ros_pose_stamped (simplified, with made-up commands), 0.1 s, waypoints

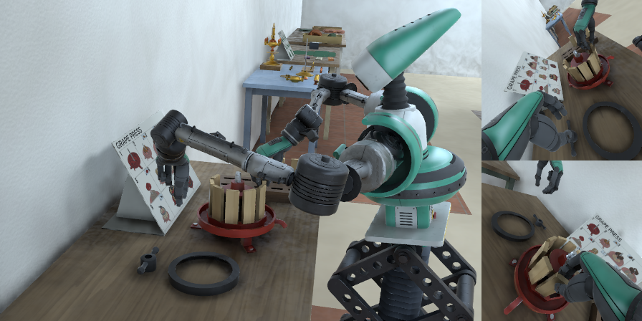R 383 67 156, 8 5 -100, 81 58 9, 7, tips 15 41 124, 21 64 127, 3 63 126, -10 40 66, -21 39 60. L 467 403 212, 0 0 -100, -45 90 0, 28, tips 15 -26 125, 23 -69 125, 6 -69 125, -10 -40 67, -22 -39 60. Base. Camera -129 1407 697, 38 -87 -32, -91 -42 4
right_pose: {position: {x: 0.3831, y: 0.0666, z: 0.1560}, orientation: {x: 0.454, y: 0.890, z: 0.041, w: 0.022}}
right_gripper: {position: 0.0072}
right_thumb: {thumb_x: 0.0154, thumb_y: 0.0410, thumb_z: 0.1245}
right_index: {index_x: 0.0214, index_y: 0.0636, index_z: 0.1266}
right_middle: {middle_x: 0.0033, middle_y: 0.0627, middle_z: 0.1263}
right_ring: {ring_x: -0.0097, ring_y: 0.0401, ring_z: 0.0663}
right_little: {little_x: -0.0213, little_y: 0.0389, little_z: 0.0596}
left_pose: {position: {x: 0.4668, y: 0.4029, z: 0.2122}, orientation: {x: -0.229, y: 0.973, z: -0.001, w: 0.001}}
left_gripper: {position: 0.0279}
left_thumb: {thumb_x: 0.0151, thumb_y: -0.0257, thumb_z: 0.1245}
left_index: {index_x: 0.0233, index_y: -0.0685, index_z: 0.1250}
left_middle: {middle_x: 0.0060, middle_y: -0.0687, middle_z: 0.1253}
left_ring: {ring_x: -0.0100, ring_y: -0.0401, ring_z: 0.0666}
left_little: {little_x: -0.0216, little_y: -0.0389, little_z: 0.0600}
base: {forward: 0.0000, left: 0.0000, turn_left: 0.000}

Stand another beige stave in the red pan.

right_pose: {position: {x: 0.3827, y: 0.0668, z: 0.1484}, orientation: {x: 0.454, y: 0.890, z: 0.042, w: 0.022}}
right_gripper: {position: 0.0000}
right_thumb: {thumb_x: 0.0157, thumb_y: 0.0530, thumb_z: 0.1202}
right_index: {index_x: 0.0211, index_y: 0.0586, index_z: 0.1255}
right_middle: {middle_x: 0.0037, middle_y: 0.0573, middle_z: 0.1243}
right_ring: {ring_x: -0.0097, ring_y: 0.0409, ring_z: 0.0659}
right_little: {little_x: -0.0210, little_y: 0.0389, little_z: 0.0580}
left_pose: {position: {x: 0.4661, y: 0.4034, z: 0.2121}, orientation: {x: -0.230, y: 0.973, z: -0.003, w: 0.000}}
left_gripper: {position: 0.0287}
left_thumb: {thumb_x: 0.0152, thumb_y: -0.0255, thumb_z: 0.1245}
left_index: {index_x: 0.0233, index_y: -0.0684, index_z: 0.1250}
left_middle: {middle_x: 0.0055, middle_y: -0.0691, middle_z: 0.1248}
left_ring: {ring_x: -0.0100, ring_y: -0.0409, ring_z: 0.0662}
left_little: {little_x: -0.0214, little_y: -0.0389, little_z: 0.0600}
base: {forward: 0.0000, left: 0.0000, turn_left: -0.001}
